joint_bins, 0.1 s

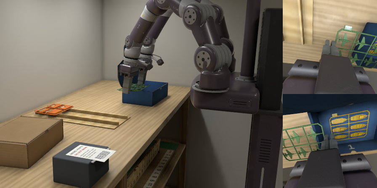R joints -1 19 24 107 -1 21 6, 446 -187 102, 15 -1 -99, -7 -100 0, 6. L joints -29 26 26 88 -9 33 32, 458 -9 101, 14 2 -99, -7 -100 -3, 5. Torso joints 673. Base. Camera -61 1390 447, 30 -93 -23, -95 -31 2

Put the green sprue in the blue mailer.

141 128 128 128 133 128 110 24 119 136 124 118 127 134 137 23 128 128 128 128
